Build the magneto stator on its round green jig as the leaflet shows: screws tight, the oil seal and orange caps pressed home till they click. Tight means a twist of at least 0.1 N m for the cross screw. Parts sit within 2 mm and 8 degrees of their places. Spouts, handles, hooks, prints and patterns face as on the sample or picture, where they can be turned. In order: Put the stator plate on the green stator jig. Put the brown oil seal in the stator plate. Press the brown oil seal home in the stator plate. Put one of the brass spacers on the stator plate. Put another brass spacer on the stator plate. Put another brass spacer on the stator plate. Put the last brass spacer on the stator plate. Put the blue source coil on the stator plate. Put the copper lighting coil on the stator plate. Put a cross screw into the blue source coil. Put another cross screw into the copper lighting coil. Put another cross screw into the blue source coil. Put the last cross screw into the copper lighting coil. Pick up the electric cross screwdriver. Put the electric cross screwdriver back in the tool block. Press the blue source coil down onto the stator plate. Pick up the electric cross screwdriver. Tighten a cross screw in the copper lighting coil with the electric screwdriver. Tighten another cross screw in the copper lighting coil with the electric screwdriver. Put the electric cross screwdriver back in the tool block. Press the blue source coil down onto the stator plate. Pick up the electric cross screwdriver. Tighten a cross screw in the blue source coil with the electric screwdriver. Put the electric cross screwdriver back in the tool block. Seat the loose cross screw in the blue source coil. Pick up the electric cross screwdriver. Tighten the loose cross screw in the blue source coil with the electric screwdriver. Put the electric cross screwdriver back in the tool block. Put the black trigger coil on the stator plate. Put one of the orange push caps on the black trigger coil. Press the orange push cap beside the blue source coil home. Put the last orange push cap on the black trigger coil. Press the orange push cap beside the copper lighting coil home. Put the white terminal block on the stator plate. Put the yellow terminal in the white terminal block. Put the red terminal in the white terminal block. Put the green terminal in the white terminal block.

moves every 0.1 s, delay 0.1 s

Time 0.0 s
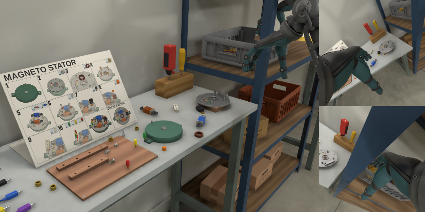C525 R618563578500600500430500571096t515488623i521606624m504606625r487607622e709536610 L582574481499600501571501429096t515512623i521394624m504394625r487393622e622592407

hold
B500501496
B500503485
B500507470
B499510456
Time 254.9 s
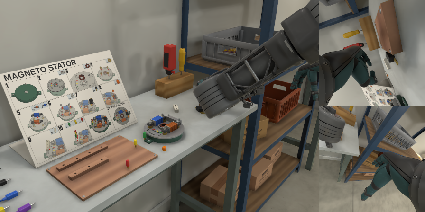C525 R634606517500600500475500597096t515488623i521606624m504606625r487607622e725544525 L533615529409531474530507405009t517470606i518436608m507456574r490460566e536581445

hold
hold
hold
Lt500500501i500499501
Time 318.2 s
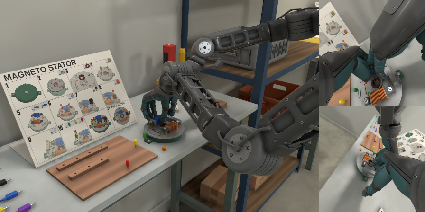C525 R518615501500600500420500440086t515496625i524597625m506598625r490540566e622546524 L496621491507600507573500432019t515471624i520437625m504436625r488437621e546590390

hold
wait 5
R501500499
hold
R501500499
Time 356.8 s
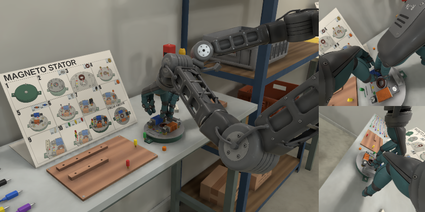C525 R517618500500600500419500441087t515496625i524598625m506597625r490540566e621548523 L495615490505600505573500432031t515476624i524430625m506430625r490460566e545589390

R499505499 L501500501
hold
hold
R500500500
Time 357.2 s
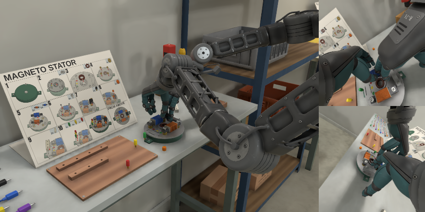C525 R517620500500600500419500441087t515496625i524598625m506597625r490540566e621549522 L495615490505600505573500432031t515476624i524430625m506430625r490460566e545589390

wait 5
R500504500 L500503500
R500507499 L500506499
R500509499 L500508499
R499508499 L499508500
R499507500e498501497 L499507500
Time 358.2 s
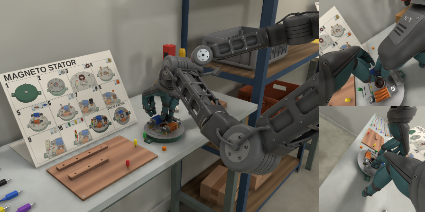C525 R517623500500600500419500441087t515496625i524598625m507597625r490540566e620551521 L495618490505600505573500432031t515476624i524430625m506430625r490460566e546590390

R500506500e499499499 L500507500
R501508501m499502500 L500506500
R502511501 L501504500
R503513501 L501502500
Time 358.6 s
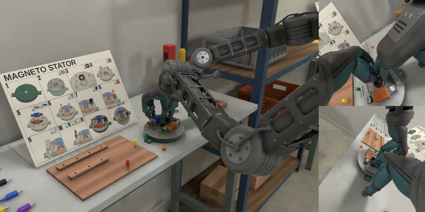C525 R516624500499600499419498441086t515496625i524598625m507595624r490540566e620551521 L495620490505600505573500432031t515476624i524430625m506430625r490460566e546590389

R504514501m498504502
R504514501i500499500
R504515501m497505503
L500500499
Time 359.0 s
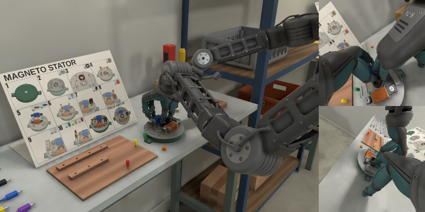C525 R516624500497600498420496441085t515496625i524598625m508595623r490540566e621552521 L495621491505600505573500432031t515476624i524430625m506430625r490460566e546591389

Rm497506503
Rm496507503
Rm496508503
hold
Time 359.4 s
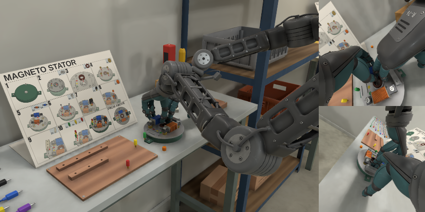C525 R516624500496600498420495440085t515496625i524597625m507595624r490540566e621552522 L495621491505600505573500432031t515476624i524430625m506430625r490460566e546591389

hold
Rm496508503 L501500498
Rm496509504
hold
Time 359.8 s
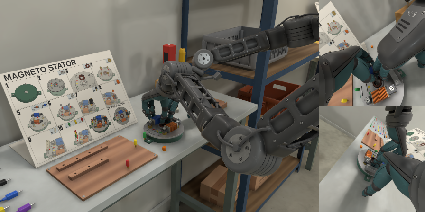C525 R516624500496600498420495440086t515496625i524597625m507596624r490540566e622552522 L495621490505600506573500432031t515476624i524430625m506430625r490460566e546591389

Rm495510503
hold
hold
Rm495510501
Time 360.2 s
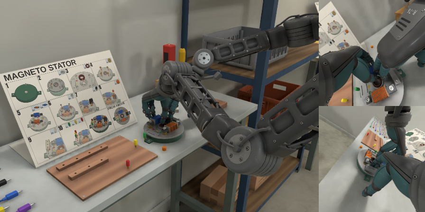C525 R516624500495600498420495440086t515496625i524597625m507596626r490540566e622552522 L495621490505600506573500432031t515476624i524430625m506430625r490460566e546591389

hold
hold
R503516500
hold
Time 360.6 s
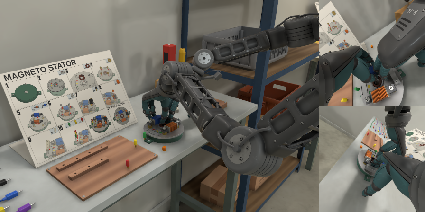C525 R517624500495600498420495440086t515496625i524597625m507597626r490540566e622552522 L495621490505600506573500432031t515476624i524430625m506430625r490460566e546591389

hold
Rm494509501
hold
hold
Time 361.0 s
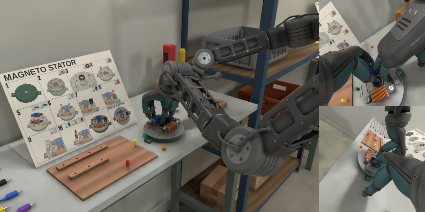C525 R517624500495600498420495440086t515496625i524597625m506598626r490540566e622552522 L495621490505600506573500432031t515476624i524430625m506430625r490460566e546591389

hold
hold
Rm495509500
hold
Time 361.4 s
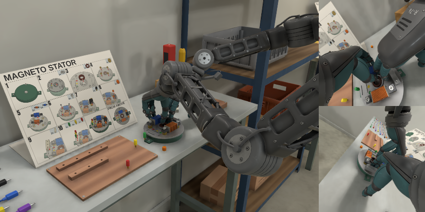C525 R517624500495600498420495440086t515496625i524597625m506598626r490540566e622552522 L495621490505600506573500432031t515476624i524430625m506430625r490460566e546591389

hold
hold
Lt500495500i500505500m500505500
hold
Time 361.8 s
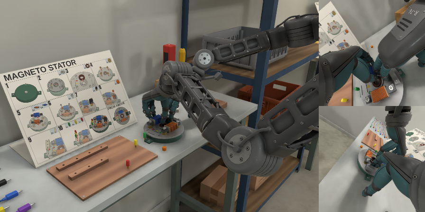C525 R517624500495600498420495440087t515496625i524597625m506599625r490540566e622552522 L495621490505600506573500432030t515476624i524431625m506431625r490460566e546591389

Rm495507502 Lt500495500i500505500m500505500
Lt500496500i500501500m501500500
Lt500499500
Lt501487496i499507498m500507497r500500499
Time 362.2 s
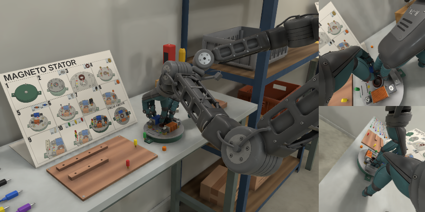C525 R517624500495600498420495440087t515496625i524597625m506598625r490540566e622552522 L495621490505600506573500432022t515471625i524434626m507434626r490460566e546591389

Lt503471489i498516495m499515494r500500497
Lt505459478i497523490m498522489
Li497523491r500500497
Lt505459478i496523491m499522490r500500497
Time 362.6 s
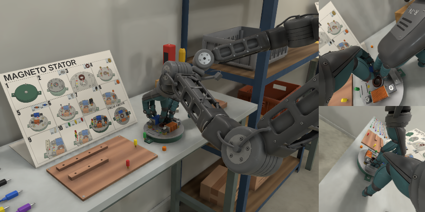C525 R517624500495600498420495440087t515496625i524597625m506598625r490540566e622552522 L495621490505600506573500432017t515469624i525436625m505436625r490459563e546591389

Rm495507501
Lr500500497
hold
Lr500499497
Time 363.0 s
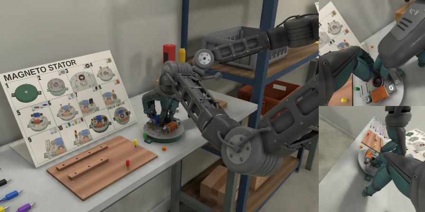C525 R517624500495600498420495440087t515496625i524597625m506598625r490540566e622552522 L495621490505600506574500432017t516469624i524436625m508436625r490459559e546591389

L500498499
Rm495507502 L500497499
L500495499r500499498
hold
L500495499
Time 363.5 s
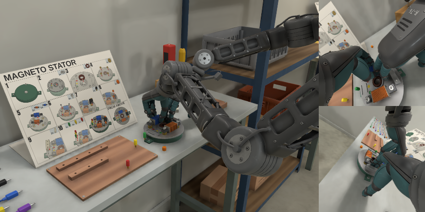C525 R517624500495600498420495440086t515496625i524597625m506598625r490540566e622552522 L495621490505600505574500432017t516468624i524436625m508436625r490458557e546591389

Rm495507501
hold
hold
L499494500498501496500
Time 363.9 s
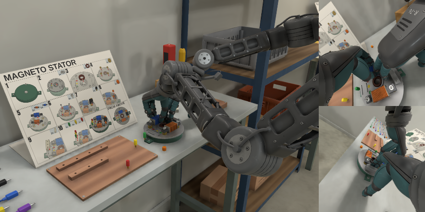C525 R517624500495600498420495440087t515496625i524597625m506598625r490540566e622552522 L495621490505600505574500432017t516468624i524436625m508436625r490458556e546591389

L498493500497501494500
L499493499501500497500
Rm495506502 L500492498506500502500
L501492498508500505500
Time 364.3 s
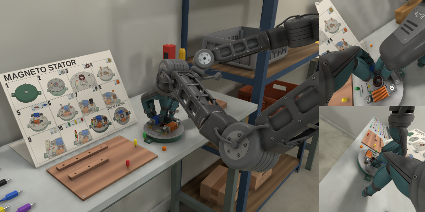C525 R517624500495600498420495440087t515496625i524597625m506598625r490540566e622552522 L495621490509599505573497432018t516468624i524436625m508436625r490458556e546591389

L501492498506500506500
Rm496506501 L500492499502500501500
L499492500498501497500t505461479i496525490m496523488r500499500
L498492501497501497500
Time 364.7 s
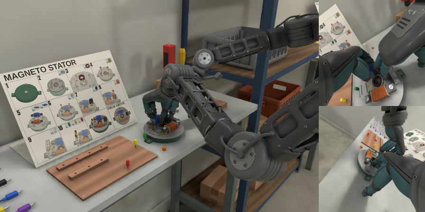C525 R517624500495600498420495440087t515496625i524597625m506598625r490540566e622552522 L495621490506599510574503432017t516467624i524435626m508435626r490458556e547592388

hold
hold
Rm496504502
hold
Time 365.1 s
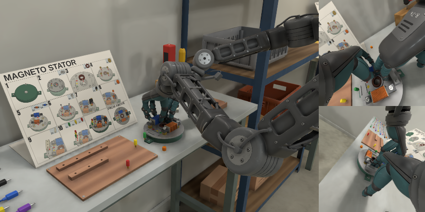C525 R517624500495600498420495440087t515496625i524597625m506598625r490540566e622552522 L495620490508599508573500431017t515468624i523436626m499436625r490457556e546591389

hold
L499495498t505460479m506523488
L499497498
L499498498
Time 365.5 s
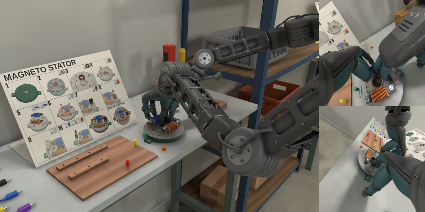C525 R517624500495600498420495440086t515496625i524597625m506598625r490540566e622552522 L495621490507599508573500431017t515468624i524436626m501436625r490457556e546591388

L499499499
hold
hold
hold
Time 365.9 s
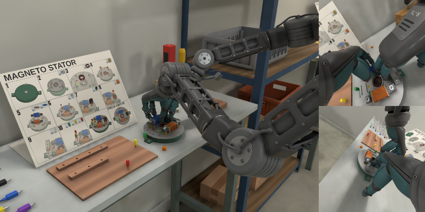C525 R517624500495600498420494440086t515496625i524597625m506597625r490540566e622552522 L495621490507599508573500432017t516468624i524436626m503436625r490457556e546591388

Lt501469486i497519493m502519491
Lt500489497i499507498m501506498
Lt500501500i500499500m500499500
L500500499500500499500t500503500i500497500m499497500
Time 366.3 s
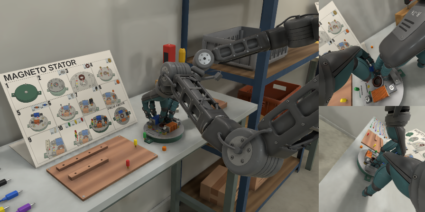C525 R517624500495600498420494440086t515496625i524597625m506597625r490540566e622552522 L495621490507599508573500432019t516470624i524436626m503436625r490457556e546591389

Lt500504500i500495500m499495500
Lt500505500i500495500m501494500r500502504
Li500498500m503498500r500501505
Rm495505502 Lt500501500i500501500m503501500r500501505
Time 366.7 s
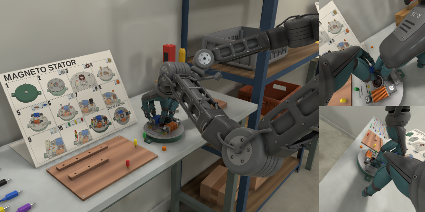C525 R517624500495600498420494440086t515496625i524597625m506597625r490540566e622552522 L495620490508599508573500432030t515475624i524430626m503430626r490458558e546591389

Lr500501505
Lr500501505
Lr500501504
L500500499
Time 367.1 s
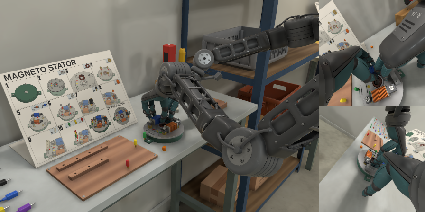C525 R517624500495600498420494440086t515496625i524597625m506597625r490540566e622552522 L495621490508599508573500432028t515475624i524432626m506431626r490459565e546591389

L501500500500500501500
hold
L501501500
Rm496505501 L500501499499500500500
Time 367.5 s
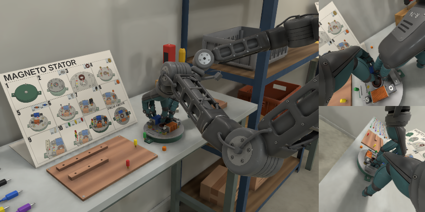C525 R517624500495600498420494440086t515496625i524597625m506597626r490540566e622552522 L495621491507599508573500432028t515475624i524432626m506431626r490460566e547591389

hold
hold
hold
hold
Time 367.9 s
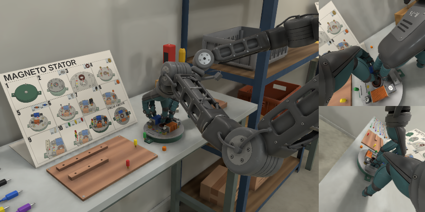C525 R517624500495600498420494440086t515496625i524597625m506598625r490540566e622552522 L496621491507599507573500432028t515475624i524432626m506431626r490460566e546591389

hold
hold
hold
hold
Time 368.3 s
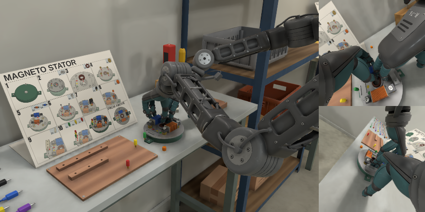C525 R517624500495600498420494440086t515496625i524597625m506598625r490540566e622552522 L496621491507599507573500432028t515475624i524432626m506431626r490460566e546591389

hold
hold
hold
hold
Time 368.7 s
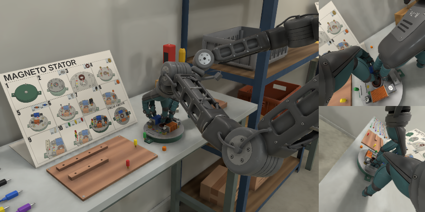C525 R517624500495600498420494440086t515496625i524597625m506598625r490540566e622552522 L496621491507599507573500432028t515475624i524432626m506431626r490460566e546591389

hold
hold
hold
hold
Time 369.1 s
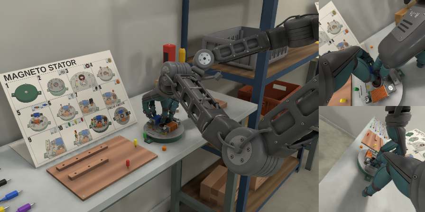C525 R517624500495600498420494440086t515496625i524597625m506598625r490540566e622552522 L496621491507599507573500432028t515475624i524432626m506431626r490460566e546591389

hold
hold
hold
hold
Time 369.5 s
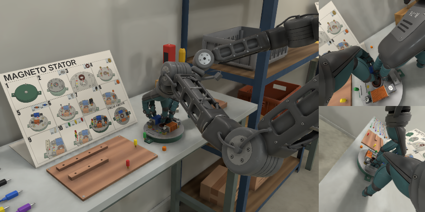C525 R517624500495600498420494440086t515496625i524597625m506598625r490540566e622552522 L496621491507599507573500432028t515475624i524432626m506431626r490460566e546591389

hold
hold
Rm496505502
hold
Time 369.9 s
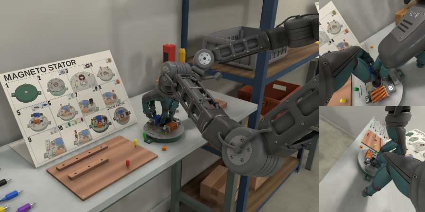C525 R517624500495600498420494440086t515496625i524597625m506598625r490540566e622552522 L496621491507599507573500432028t515475624i524432626m506431626r490460566e546591389

hold
hold
Lt500496500i500506500m501505500
Li500507500
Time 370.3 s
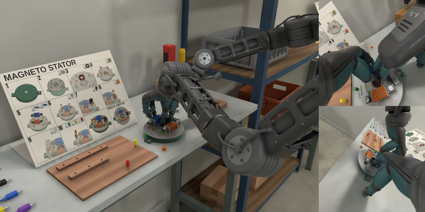C525 R517624500495600498420494440086t515496625i524597625m506597625r490540566e622552522 L495621491507599507573500432028t515475624i524432626m506432626r490460566e546591389

Lt499496500i500507500m500506500
Lt499496500i499501499m500500499
Rm495505502 Lt500493498i499507498m499504498
Lt502476492i497515495m499512495r500500498
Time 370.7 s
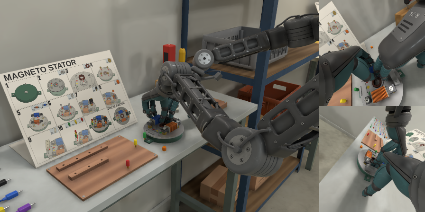C525 R517624500495600498420494440086t515496625i524597625m506597625r490540566e622552522 L495621491507599507573500432021t515471625i524435626m506435626r490460566e546591389

Lt505463482i496524491m499520490r500500497
Lt506459478i496526489m499522489
Lt506459478i496526489m499522489r500500497
Lr500500497
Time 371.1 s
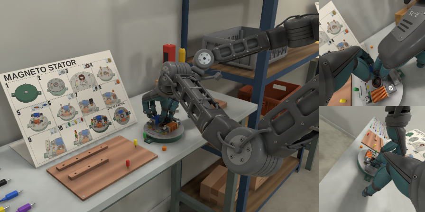C525 R516624500495600498420494440086t515496625i524597625m506597626r490540566e622552522 L495621490507599507573500432017t517469624i529437626m506437625r490460563e546591389

Lt503458478
Rm495506501 Lm496520490r500500497
hold
Rm495507501
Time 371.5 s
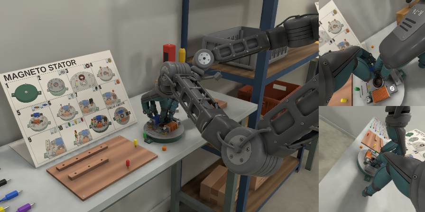C525 R516624500495600498420494440086t515496625i524597625m506596626r490540566e622552522 L495621490507600507574500433017t518470624i532438626m511438625r490459559e546591389

L503498500t503457477i488525489r500499498
L502497500
L501496500
L500494499t505458477r500499499
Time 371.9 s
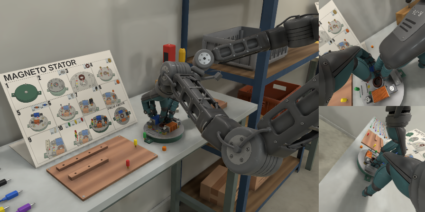C525 R517624500495600498420494440086t515496625i524597625m506598625r490540566e622552522 L495621490507599507574499432017t517470624i526437626m511437625r490459557e546591389

hold
L500493499
hold
hold
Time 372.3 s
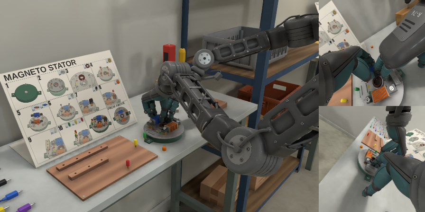C525 R517624500495600498420495440087t515496625i524597625m506598625r490540566e622552522 L495621490507599507573499432017t517469624i526437626m511437625r490458556e546591389

hold
Rm495505501 L500495499
L500497499
L500498499
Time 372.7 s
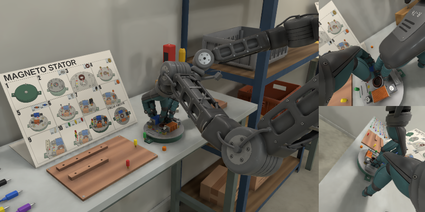C525 R517624500495600498420495440087t515496625i524597625m506598625r490540566e622552522 L495621490507599507573500432017t517469624i526437626m511437625r490458556e546591389

L500499499
hold
Rm495504502
hold
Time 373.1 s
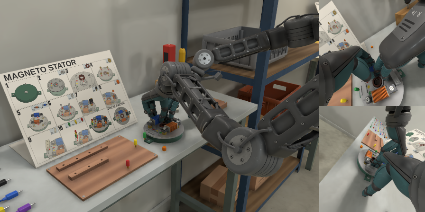C525 R517624500495600498420495440087t515496625i524597625m506598625r490540566e622552522 L495621490507599507573500432017t517469624i526437626m511437625r490458556e546591389

hold
hold
R503514500 Lt503477491i496513495m496512495
R503513500 Lt501500500i500501500m500501500
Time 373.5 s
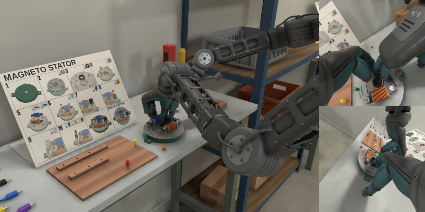C525 R517624500495600498420494440086t515496625i524597625m506597625r490540566e622552522 L495621490507599507573500432017t517469624i526437626m510437625r490458556e546591389

R502512500 Lt500502500i500498500m501498500
R502511500 L500498498t500504500i501496500m502496500
R502510501 L500491499499500501500t499508499i500490499m500491499r500501502
R502509501 L499483498498500502500t499507500i499492499m499491499r500501505
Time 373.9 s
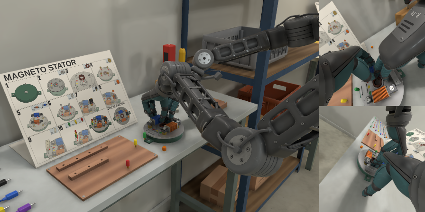C525 R517624500496600498420495440086t515496625i524597625m505598626r490540566e622551522 L495620490507599507573500432025t517473624i526433626m511433625r490458556e546591389

R502508501 L495484494496500503500t499504500i498496499m497496500r500502506
R501507501m497504501 L490490488496500504500m496500501r500501506
R501506500502501496500 L487496485497500503500t499499500i499502500r500501505
R501506500 L487500485497500502500m498501500r500500503
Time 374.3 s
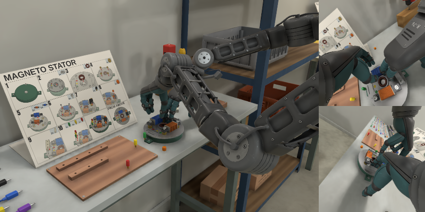C525 R517624500497600499420497440087t515496625i524597625m505599626r490540566e621551522 L492614487502600503573500432036t516479624i524427625m507427625r490460564e543589388

R501506501m498503500 L492501491
L497500497
Rm498502500
Rm499501500
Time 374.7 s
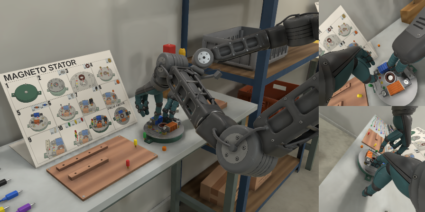C525 R517624500498600499420498440087t515496625i524597625m505599626r490540566e621551522 L489614484501600501573500432034t515478624i524429625m506428625r490460566e543589387

hold
Rm499500501
R501505500 L500501500
Rm499499501
